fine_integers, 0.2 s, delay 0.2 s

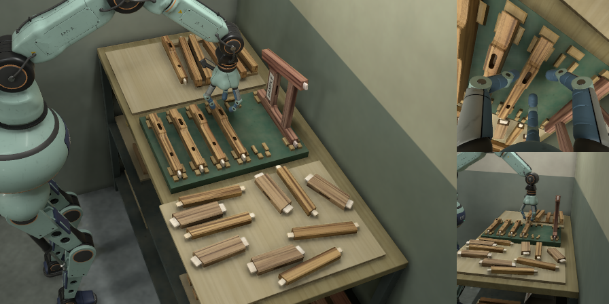R 587 -87 100, -1 1 -100, 100 0 -1, 51, tips 0 -34 146, 28 17 146, -29 17 146. Base. Camera -10 -1339 1315, 31 62 -72, 92 -39 7
58650,-8679,9974,-22153,-22060,19,5060,0,-3379,14630,2808,1682,14614,-2877,1694,14616,0,0,0

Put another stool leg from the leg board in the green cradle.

58465,3517,9433,-22495,-21704,167,5050,0,-3361,14627,2790,1716,14619,-2899,1695,14613,-21,1,-2
